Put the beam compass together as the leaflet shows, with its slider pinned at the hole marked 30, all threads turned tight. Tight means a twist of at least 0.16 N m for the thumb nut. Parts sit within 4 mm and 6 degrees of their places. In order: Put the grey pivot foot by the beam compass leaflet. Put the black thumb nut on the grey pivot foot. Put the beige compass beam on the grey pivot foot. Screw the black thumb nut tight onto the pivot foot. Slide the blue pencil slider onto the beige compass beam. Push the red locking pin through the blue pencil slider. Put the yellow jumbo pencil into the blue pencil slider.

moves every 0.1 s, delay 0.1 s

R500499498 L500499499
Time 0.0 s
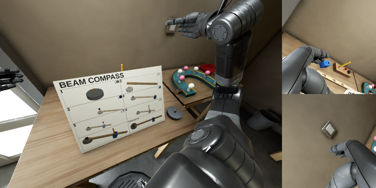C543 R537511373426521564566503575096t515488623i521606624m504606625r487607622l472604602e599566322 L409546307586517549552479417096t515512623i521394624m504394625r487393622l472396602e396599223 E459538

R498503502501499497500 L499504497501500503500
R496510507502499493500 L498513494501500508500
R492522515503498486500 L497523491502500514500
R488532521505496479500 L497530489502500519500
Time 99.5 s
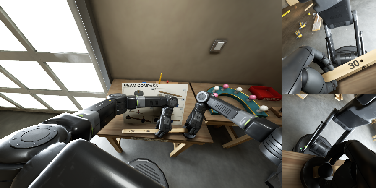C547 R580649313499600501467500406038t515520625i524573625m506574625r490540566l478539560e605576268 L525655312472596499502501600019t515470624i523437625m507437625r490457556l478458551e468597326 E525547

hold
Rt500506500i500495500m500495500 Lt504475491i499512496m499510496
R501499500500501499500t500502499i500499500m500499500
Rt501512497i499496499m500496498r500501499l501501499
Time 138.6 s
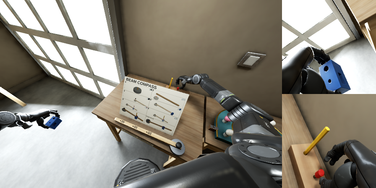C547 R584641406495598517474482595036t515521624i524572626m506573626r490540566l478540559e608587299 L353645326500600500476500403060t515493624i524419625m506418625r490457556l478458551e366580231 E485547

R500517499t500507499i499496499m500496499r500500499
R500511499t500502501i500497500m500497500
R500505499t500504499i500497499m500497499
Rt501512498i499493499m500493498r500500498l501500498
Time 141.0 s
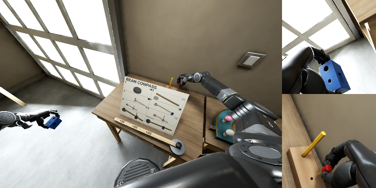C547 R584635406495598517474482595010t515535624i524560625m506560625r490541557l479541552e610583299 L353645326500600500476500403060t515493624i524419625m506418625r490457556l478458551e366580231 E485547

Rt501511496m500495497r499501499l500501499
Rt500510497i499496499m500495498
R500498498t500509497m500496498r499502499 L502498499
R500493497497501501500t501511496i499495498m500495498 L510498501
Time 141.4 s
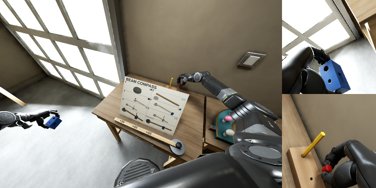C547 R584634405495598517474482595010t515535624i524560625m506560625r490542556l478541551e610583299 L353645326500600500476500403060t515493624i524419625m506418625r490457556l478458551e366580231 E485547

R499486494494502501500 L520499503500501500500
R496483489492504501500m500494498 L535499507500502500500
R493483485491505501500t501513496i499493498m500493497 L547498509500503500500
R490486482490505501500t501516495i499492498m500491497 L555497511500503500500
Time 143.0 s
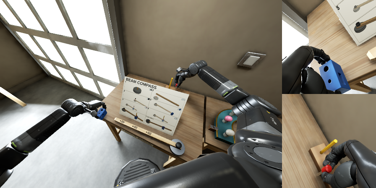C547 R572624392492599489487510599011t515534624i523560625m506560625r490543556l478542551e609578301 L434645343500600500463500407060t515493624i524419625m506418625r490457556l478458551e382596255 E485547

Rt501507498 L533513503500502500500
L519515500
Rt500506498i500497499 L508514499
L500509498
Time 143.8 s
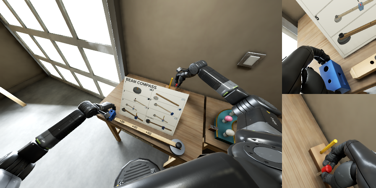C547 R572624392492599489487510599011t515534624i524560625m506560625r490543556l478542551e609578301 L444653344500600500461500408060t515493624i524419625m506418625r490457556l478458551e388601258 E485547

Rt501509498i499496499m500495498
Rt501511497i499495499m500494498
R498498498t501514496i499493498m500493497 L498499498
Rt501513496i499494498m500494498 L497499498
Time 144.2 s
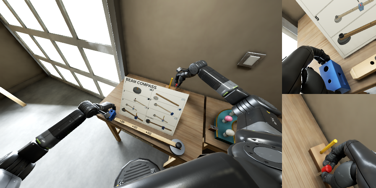C547 R571624392492599489487510599010t515534624i524559625m506560625r490543556l478542551e609578301 L444652344500600500461500408060t515493624i524419625m506418625r490457556l478458551e387601258 E485547

Rt501510497i499495498m500495498
Rt500509498i499496499
Rt500507498i499497499m500496499
hold
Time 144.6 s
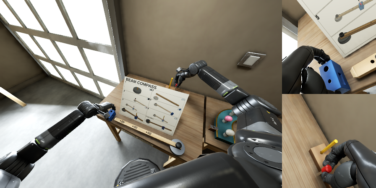C547 R571624392492599489487510599011t515534624i524560625m506560625r490543556l478542551e609578301 L443653344500600500461500408060t515493624i524419625m506418625r490457556l478458551e387601258 E485547

Rt500505498i499498499m500497499 L501499498t503468495i499520497
Rt500504499m500498499r500500501l501500501 L504502497501500500500
Rt500503499i500499500r500499502l501499502 L508504495
Rt500506499i500498500m500497499 L510504494
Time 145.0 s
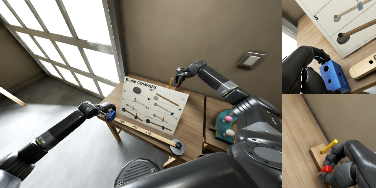C547 R571624392492599489487510599012t515533624i523560625m506560625r490542557l479541552e609578301 L445654343500600501461501408060t515493624i524419625m506418625r490457556l478458551e388602257 E485547

Rt501508498i500497499r500500501 L511502494
Rt501507498 L510502494
Rt500505499i499498499r500501499l500501499 L510502493
Rt500504499m500497499 L510502493
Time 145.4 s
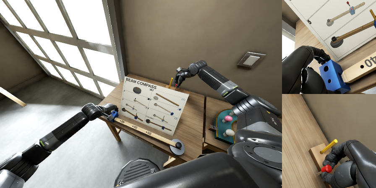C547 R571624392492599489487510599011t515534624i524560625m506560625r490542558l479541553e609578301 L449654341500600501461501408060t514493624i524419625m506418625r490457556l478458551e389604257 E485547

Rr500500501l500500501 L511502493
Rt500504499m500498499 L510502493t505467495
L507502494
Rr500499501
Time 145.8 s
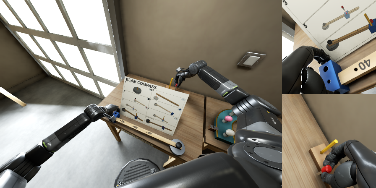C547 R571624392492599489487510599012t515533625i523560625m506560625r490542559l478541553e609578301 L453654340500600501461501408060t515494624i524419625m506418624r490457556l478458551e391605257 E485547

hold
L500502498
hold
hold
L504501496e500499501
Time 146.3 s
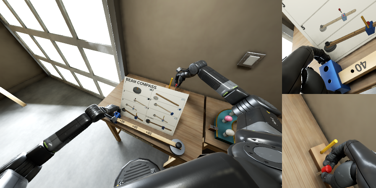C547 R571624392492599489487510599012t515533625i523560625m506560625r490541559l478541554e609578301 L453654340500600501461501408060t515494624i524419625m506418624r490457556l478458551e391605258 E485547

L509501494
L515501491
L520501489
L525501486
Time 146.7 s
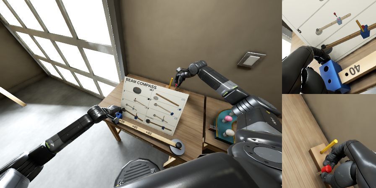C547 R571625392492599489487510599012t515533625i523560625m506560625r490541559l478541554e609578301 L459654337500600501461501408060t515494624i524419625m506418624r490457556l478458551e393607258 E485547

L527501485
L528501485
L529501485
L529500486
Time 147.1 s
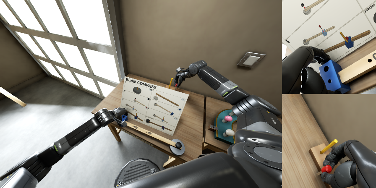C547 R571625392492599489487510599012t515533625i523560625m506560625r490541559l478541554e609578301 L470654332500600501461501408060t515494624i524419625m506418624r490457556l478458551e399611259 E485547

L528500486
L527501486
L526500487
L521500489
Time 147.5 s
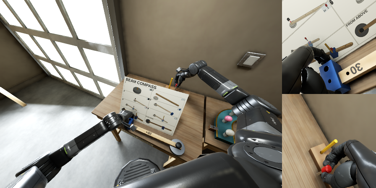C547 R571625392492599489487510599012t515533625i523560625m506560625r490541559l478541554e609578301 L481654327500600501461501408060t515494624i524419625m506418624r490457556l478458551e405615260 E485547

L517500491
L512500493
L509500494
L505500496
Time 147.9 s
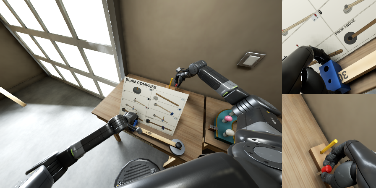C547 R571625392492599489487510599012t515533625i523560625m506560625r490541559l478541554e609578301 L487654324500600501461501408060t515494624i524419625m506418624r490457556l478458551e409617260 E485547

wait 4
L498500500
hold
hold
hold
L497500500
hold
hold
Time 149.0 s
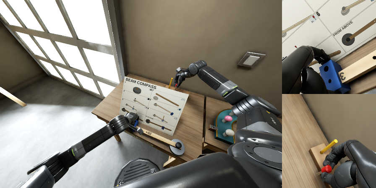C547 R571625392492599489487510599012t515533625i523560625m506560625r490541559l478541554e609578301 L487654324500600501461501408060t516494624i525419625m506418624r490457556l478458551e409617260 E485547

hold
L497500500
hold
hold
Rt499504499i500499500m500497499
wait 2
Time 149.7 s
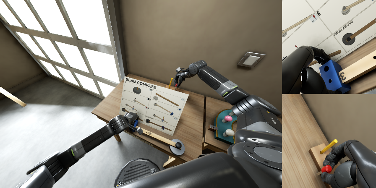C547 R571625392492599489487510599012t515533625i523560625m506560625r490541559l478541554e609578301 L487654324500600501461501408060t517494624i525419626m506418624r490457556l478458551e409617260 E485547

L498501500t501483499i499510499m500506499
Rt500503499m500498499 Lt499500500i500501500m500501500
Rr500500501l501499501 Lt500501500i500499500m500499500
Lt500501500i500498500m500498500
Rt500504499 Lt500501500i500498500m500498500
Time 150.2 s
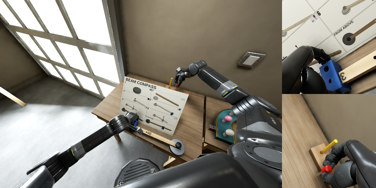C547 R571624392492599489487510599012t515533624i523560625m506560625r490541560l479540554e609578301 L487654324500600501461501408064t517496624i525418625m507417625r490457556l478458551e409617260 E485547

Rt500505499m500497499 Lt500502500i500497500m500497500
Rt501506498i500498499r500500499 Lt499507500i500490500m500491500r500502504l501502502
Rl500501499 Lt499505500i499491500m500491501r500501504l500501503
Rr500501498 Lt499501500r500502507l501502506
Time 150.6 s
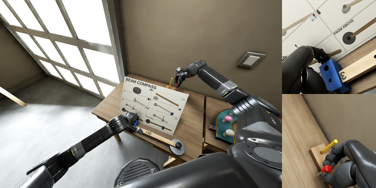C547 R571625392492599489487510599011t515534624i524560625m506560625r490541560l479540555e609578301 L486655324500600501461501408075t516501624i525411626m507411625r490458558l478459552e409617260 E485547

Rt500506498i500497499m500496498l500501499 Lt499498500l500501504
R496494497500499500500t500509498i499496499m500495498r500501498l500501498 L499494499t499501500i500496500m500496500r500500504
R492486494500498500500t500511497i499495499m500494497r500501498 L499485499r500500502l500500502
R485473490500496500500r500501498 L499476499r500500502e497493510
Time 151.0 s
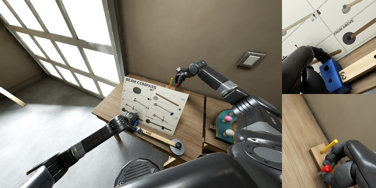C547 R570623391492599488486511598011t515534624i524560625m506560625r490542558l478541553e609578301 L486653324500600501461501408082t515502624i524405626m507405625r490459563l478460557e409617261 E485547

R478461486501494500500l500500499 L500470499
R473453483501493501500t501509497i499496498m500495498 L494471499501501500500r500500501l501500501
R470450481500492501500t500507498i499497499m500496499r500500499 L485474499502501499500r500501501
R470451479499491501500i499498499 L476480500502502499500
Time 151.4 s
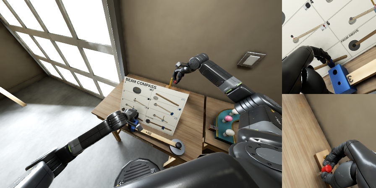C547 R561608386493599489478509597010t515534624i524559625m506560625r490543557l478541551e610574302 L485642324500600502460502408085t515503624i524403626m507403625r490459565l479460559e406613264 E485547

R467452478498490501500 L472483501502502499500l500501501
R466454477498490501500 L470486501502502500500
R464457475498490502500t500507498i500497499 L470488500503502500500
R463461472498489502500e490488513 L470488501504502500500
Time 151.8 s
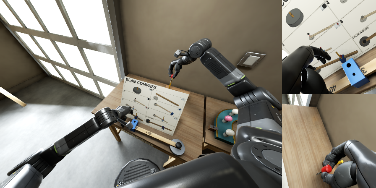C547 R549589378493599486465511593011t515534624i523560625m507560625r490543556l478541551e607570308 L474636325501600505458505409085t515503624i524403626m507403625r490460566l479461560e396608260 E485547

R461465469498488502500e488488514 L469489500504501500500
R459471467499488501500e486493514 L469489500505501501500
R456479464500488502500 L469490500505501501500
R455490462501488502500 L469490500505501501500
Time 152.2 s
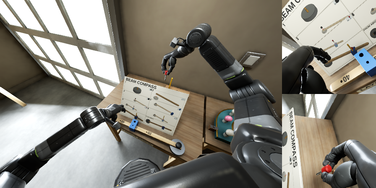C547 R533576365494598484450511586011t515534624i524560625m507560625r490543556l478541551e601567313 L462632326501599511456510411085t515503624i524403626m507403625r490460566l479461560e387603254 E485547

R456499460501488503500 L469490499506500501500
R458510460502488503500t501506498 L470490499507500501500
R460519460503488503500 L469491499507500502500
R463527462504489503500 L469492499507500502500e481482477
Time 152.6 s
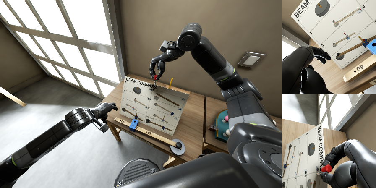C547 R515578350493599485436507577011t516534624i524560625m507560625r490543556l478541551e597571316 L450628327499598520456518412085t515503624i524403626m507403625r490460566l479461560e379598245 E485547

R466532463505490503500t500507498 L469492499508500502500e482481476
R469537465506491502500t500509498i499497499m499495498 L470492499508499502500
R472540468506491502500i499496499 L470492499508499502500
R474544470506491502500 L470492499509500502500
